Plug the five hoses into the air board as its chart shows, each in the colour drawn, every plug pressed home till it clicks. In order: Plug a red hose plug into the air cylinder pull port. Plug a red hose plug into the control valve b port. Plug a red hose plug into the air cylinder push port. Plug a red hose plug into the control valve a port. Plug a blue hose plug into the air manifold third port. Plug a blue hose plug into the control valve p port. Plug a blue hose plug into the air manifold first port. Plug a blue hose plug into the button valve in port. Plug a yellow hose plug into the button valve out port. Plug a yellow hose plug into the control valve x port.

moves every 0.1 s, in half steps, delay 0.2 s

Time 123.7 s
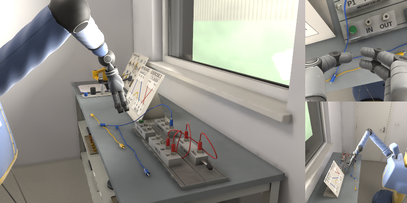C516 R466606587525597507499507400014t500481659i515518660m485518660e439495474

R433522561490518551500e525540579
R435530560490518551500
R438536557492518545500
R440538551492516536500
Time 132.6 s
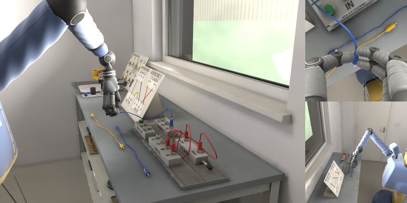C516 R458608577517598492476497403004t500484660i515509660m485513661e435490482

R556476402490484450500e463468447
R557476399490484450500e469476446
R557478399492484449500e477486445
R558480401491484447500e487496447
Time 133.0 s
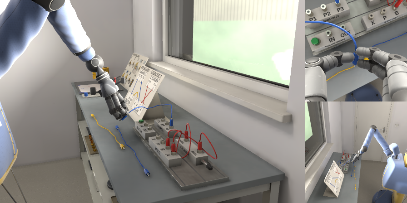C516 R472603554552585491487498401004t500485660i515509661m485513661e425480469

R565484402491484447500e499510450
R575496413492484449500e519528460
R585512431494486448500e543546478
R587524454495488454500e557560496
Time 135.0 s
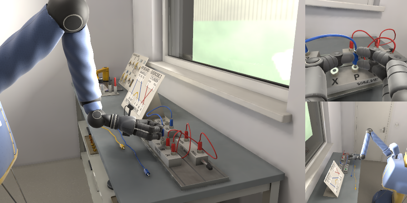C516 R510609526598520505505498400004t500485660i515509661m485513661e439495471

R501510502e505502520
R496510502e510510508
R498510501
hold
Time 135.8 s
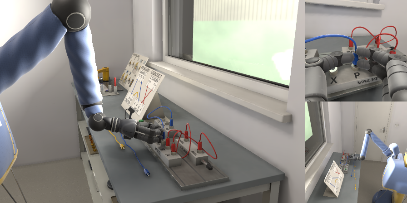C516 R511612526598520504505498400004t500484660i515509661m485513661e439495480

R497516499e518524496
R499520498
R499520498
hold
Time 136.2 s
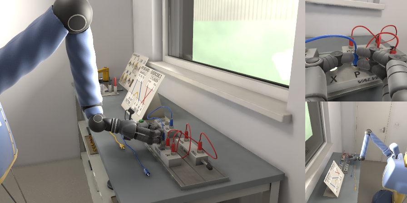C516 R511613526598520504505498400004t500484660i515509661m485513661e440496480

hold
R500508500t500516489i500488492m500485492
R499504498t500506497i500496498m500495498
R499500498t500499500i500501500m500501500
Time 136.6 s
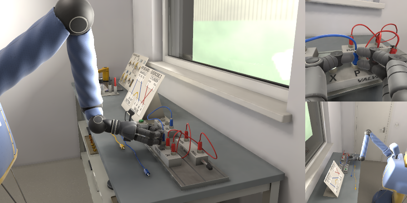C516 R511614526598519504505498400004t500484660i515509661m485513661e441498481

R497496499t500498500i500502500m500502500
R485490500t500496500i500504500m500504500
R470484501500500500500t500495500i500505500m500505500
R452476502i500507500e482474532
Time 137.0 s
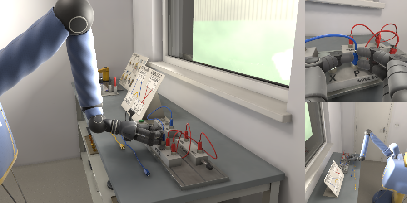C516 R511614526598520504505498400006t500483660i515510661m485514661e441497480

R445472499502502504500t500499499m500502499e466460535
R447474495512510512500t500501499i500503499e459450506
R457480493527518521500t500502499e463454433
R472486491539526533500e465466369
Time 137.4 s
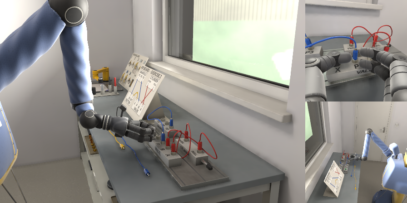C516 R501610525597522504504500400015t500479659i515517661m485518661e435491486

R481488493549532539500e466478342
R487486495551538540500e469488360
R488488492550544539500e474498384
R491488489551548534500e479504406
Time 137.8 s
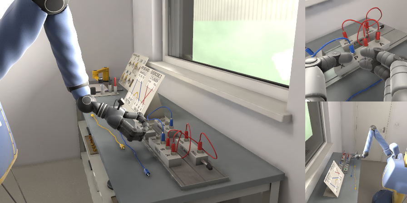C516 R495608522589545495480529406014t500481658i515517660m485518660e427482467

R492488486549552530500e487508423
R495490485546554528500e495512441
R496494482544558524500e500516452
R499494483540560519500e504518465
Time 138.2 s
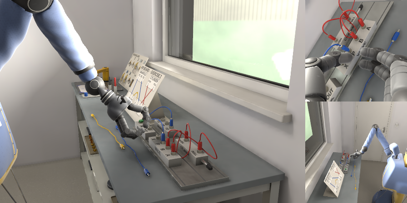C516 R493607518569570485436551443014t500481658i515517660m485518660e421482446

R500494480539564518500e507520473
R500496480534566513500e504510485
R502496479531568510500e503504492
R502496481529568506500e507510492
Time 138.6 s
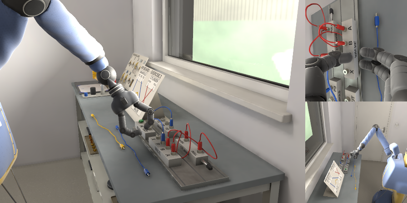C516 R493606514553582481415552489014t500481658i515517660m485518660e422484441

R502498479528570505500e513518485
R503500479527572501500e516522486
R503498479523572498500e517522488
R502498479521572497500e515522489
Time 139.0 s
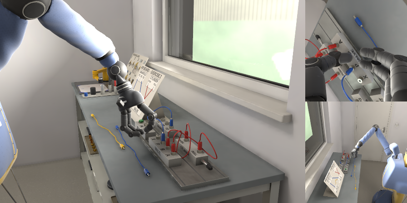C516 R493607509538590477422544544014t500481658i515517660m485518660e422486439

R502500479519572494500e514522487
R502502479518574492500e506510493
R502502479517574490500e495490504
R500502480517572488500e497496499
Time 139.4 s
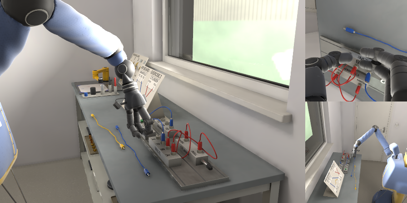C516 R494608504528593475460535585014t500481658i515517660m485518660e425490436

R499502478516572486500e507514486
R501506478516572486500e512524479
R502506479515572484500e512522479
R500506480514572483500e511522480
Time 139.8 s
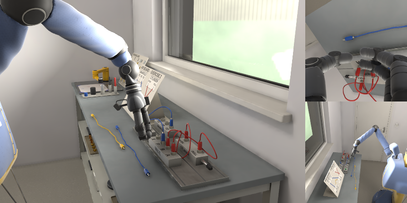C516 R494609499522594474514524596014t500481658i515517660m485518660e424489435

R500508480513572481500e505516482
R501510482513572481500e495496498
R500512485513572481500e497498497
R499512483513572481500e504514485
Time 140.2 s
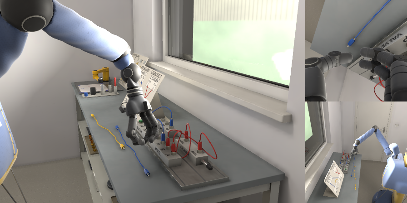C516 R495612494520594473570506571014t500481658i515517660m485518660e425492431

R500518480513568481500e511526475
R501524478509548487500e512528473
R500528476506526493500e510526474
R498518486503510497500
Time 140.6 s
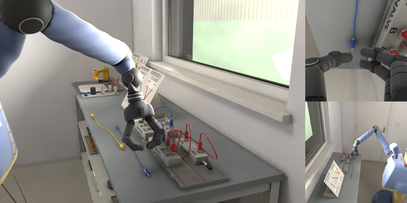C516 R495615490519594473594490534014t500481658i515517660m485518660e425494429

R498504495
hold
hold
hold
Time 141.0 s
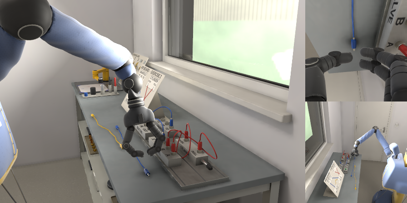C516 R495619487519594474596488526014t500481658i515517660m485518660e426497425

hold
R496522502t500495500i500505500m500505500
R496544502
R498554501e525528506
R498552501
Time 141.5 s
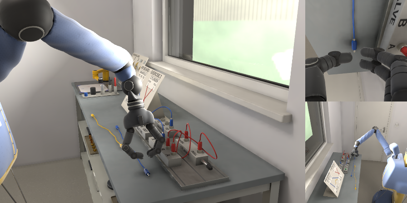C516 R495622488519594473596488526018t500479659i515519660m485520660e427498425

R496544502
R496532502500500500500
R496516502
hold
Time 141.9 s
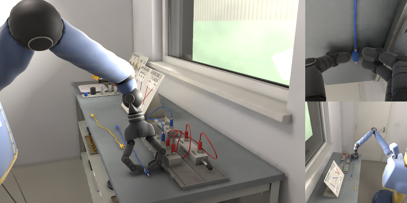C516 R495634487519594473596488526024t500476658i515522660m485523660e432504426

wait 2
Ri500501501
R498502501
R498506501
R498496501
hold
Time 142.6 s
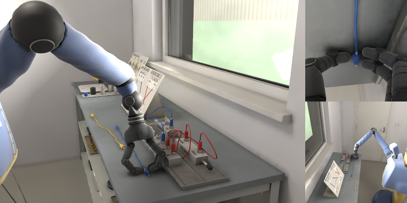C516 R495635488519594473596488526024t500476658i515522659m485523660e433505426

hold
hold
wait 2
Rt500504500i500496500m500495500
Rt500505500i500495500
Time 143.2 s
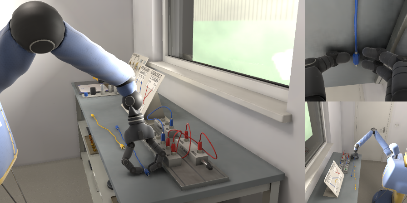C516 R495635487519594473596488526024t500476658i515523660m485523660e433505426

Rm500495500
Rt500503500i500495500m500495500
Rt500503500i500495500m500495500
Rt500503500m500495500
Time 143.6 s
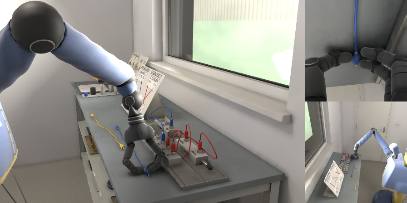C516 R495635488519594473596488526015t500480658i515518660m485518660e433505426

Rt500503500i500496501m500495500
Rt500504500i500496501m500498500
Rt500499500i500496501m500500499
Ri500495500
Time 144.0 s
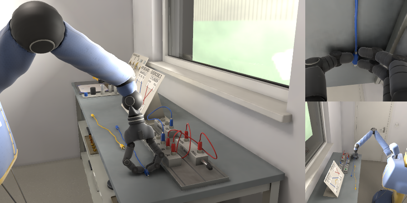C516 R495635488519594473596488526008t500483659i515513660m485514661e433505426

Ri500495500
Rt500504498i500498499m500496499
Rt500505498i500500499
hold
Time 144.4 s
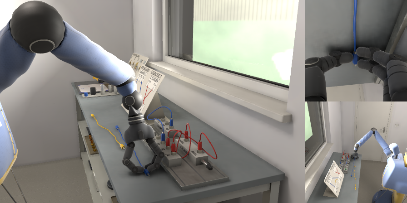C516 R495635488519594473596488526007t500482659i515509660m485514660e433505426

Rt500505498i500499499m500496498
Rm500495498
Rt500505498i500498499
hold
Rt500506497i500497498m500494497
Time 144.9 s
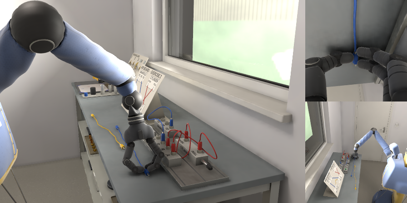C516 R495635488519594473596488527006t500483659i515510659m485514660e433505426

hold
Rt500507496i500496498m500493496
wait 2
R498482501t500508496i500495498m500491496
R499462503
R498440505500496500500t500510495i500494497
R496430511498486501500t500511494i500493496m500490496e473468499
R493428527496466502500e470462502
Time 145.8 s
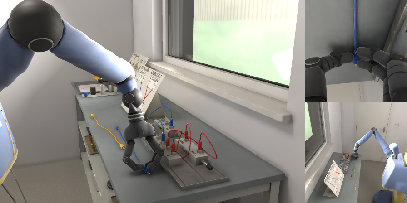C516 R495631488519594473596488527005t500484659i515510660m485513660e432504425

R487438548496444502500t500512493i500492495m500489495e473466503
R484450558494430501500e477472502
R484460558491426500500t500513493i500491495m500488494e479476503
R484466558488424499500i500491494e482480504
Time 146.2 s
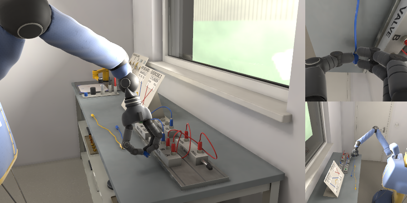C516 R494617493524594477586490550005t500484659i515510660m485514661e425495426

R483470560488424497500t500514492i500490494m500487494e485482505
R482474563484426494500m500486493e486482508
R481474564483426492500t500515491i500489493e493490508
R482474563481428491500i500488493e510514493
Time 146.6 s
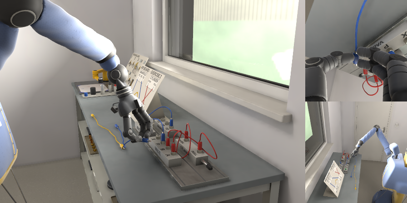C516 R491610506536592486545496589005t500485659i515510661m485514661e420489427

R484474562478428490500e512514492
R483478560477428488500t500516490i500487492m500484492e502498505
R481474564475428487500e493486514
R481474564474430486500t500517489m500484491e493484519
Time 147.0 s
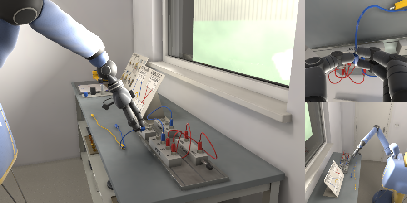C516 R488605520547588494492511599005t500485659i515510661m485514661e420489429

R483476565472432482500e494484520
R484474562471434480500t500518488i500486491m500483490e495484522
R483476560469434479500e495486522
R482476561466434478500e495484527
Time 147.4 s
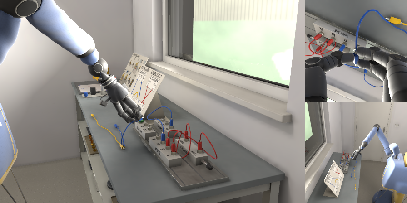C516 R485600534557582504446534577004t500485659i515510661m485514661e419484435

R482476563463436477500t500519487i500485490m500482490e496484530
R482476563464440475500e495486533
R484476562463440473500t500520486i500484489m500481489e495486533
R487476563460442470500e497486537
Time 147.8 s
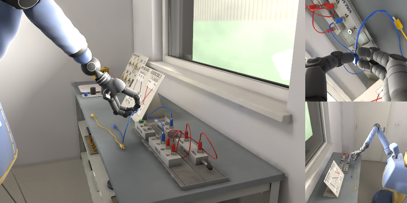C516 R482594548566574513426560532004t500485659i515510661m485514661e417479443

R492476565459442468500e500488539
R499480566456444467500e504492542
R507482563456448467500e507496541
R516486563456448465500e511502539
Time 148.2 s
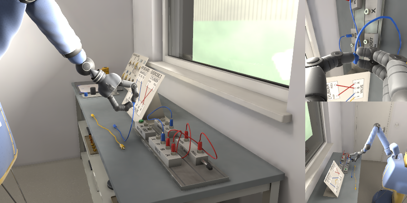C516 R479589562573565523439576479004t500485659i515510661m485514661e415475453

R526488561457450463500e518508536
R536492556455452459500e524514533
R543496551452454458500e528520527
R549502544451456456500e531524521
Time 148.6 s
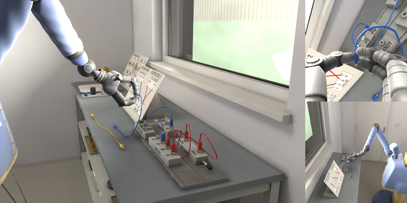C516 R483586576578554531475572436004t500485659i515510661m485514661e416474463

R554506537451460456500e534528513
R557508533453462455500e536530512
R557514533457466458500e537532514
R562528535464474464500e545540521
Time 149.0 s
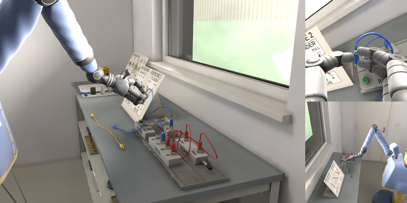C516 R494586586582542539519543412004t500485659i515510661m485514661e422477470

R566546534472482473500
R555560523486490484500e572580498
R534568511e586604463
R521564502502498499500e581608452
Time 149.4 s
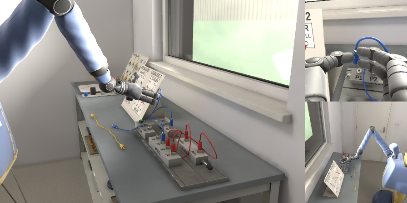C516 R508593594584532544543509410004t500485659i515510661m485514661e430485476

R513546499e562588457
R504524500t500520487i500484490e536556473
R499508503t500518489i500486491m500483491e515524489
Rt500515490i500488492m500485492e505508496
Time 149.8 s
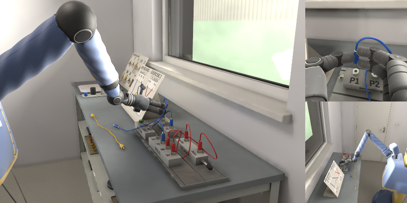C516 R514606595584531545545507411004t500485659i515510661m485514661e445504469

hold
hold
hold
hold
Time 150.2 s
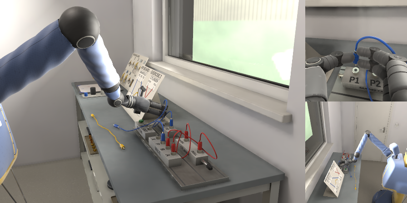C516 R514607595584531545545507411004t500485660i515510661m485514662e447507468

R491502500495500498500e507512497
R484508499492500497500e512522497
R487512500495500498500e516530493
R496508502e518532487
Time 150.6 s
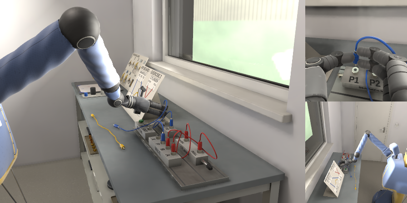C516 R514607595584531545546505411004t500485660i515510661m485514662e447507468

R502508504e516528493
R504510505
R500510504
R496510502
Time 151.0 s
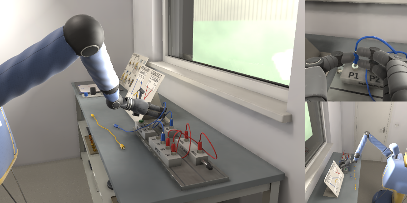C516 R513610594584531544546503411004t500485660i515510661m485514662e450512466

Rt500516489i500487491m500484491
Rt500518488i500486491m500482490
Rt500520487i500484490m500481489
Rt500521486i500483489m500480489
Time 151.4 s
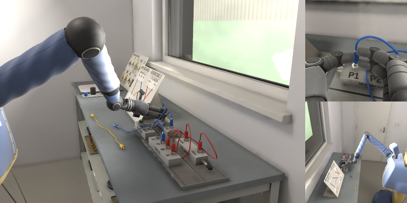C516 R513611595584531544546503411004t500485659i515510661m485514662e451514467

hold
R496506502
R496502502
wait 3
R496504502
R496502502
R498500501
hold
R496498500
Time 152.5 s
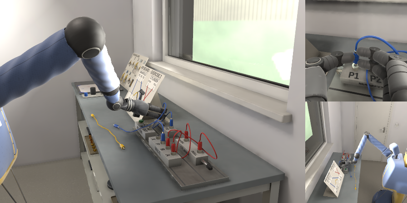C516 R513611595584531544546503411004t500485660i515510661m485514662e451514467

R494498501
Rt500520487i500484490m500481489
R496500502t500516490i500487492m500483491
R498502501m500484491
